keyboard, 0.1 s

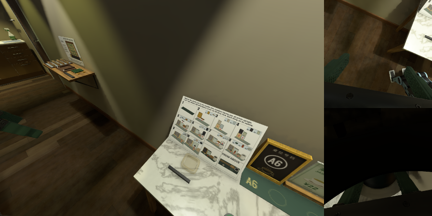R 849 472 36, -3 100 -3, 80 0 -61, 59. L -388 239 224, 19 91 37, 89 0 -45, 110. Base. Camera 632, 0 62 79, 100 0 0

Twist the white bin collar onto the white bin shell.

R> f1 s2 z8
